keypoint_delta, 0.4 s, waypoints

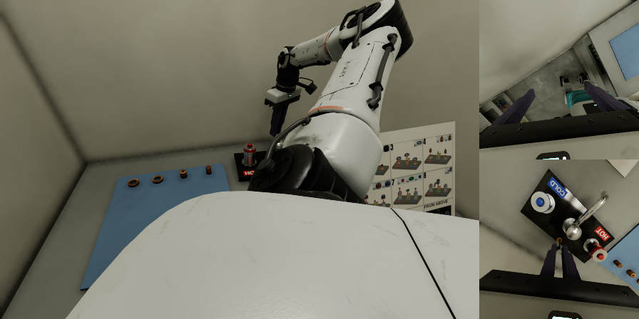R 134 385 695, -8 99 9, -76 0 -65, 14. L -278 13 -237, 0 100 0, 18 0 98, 128. Base. Head -79 37. Camera 1391, 0 60 80, 100 0 0

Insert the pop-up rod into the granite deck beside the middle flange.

R500501500515499513485499487 L500500500 B500500500
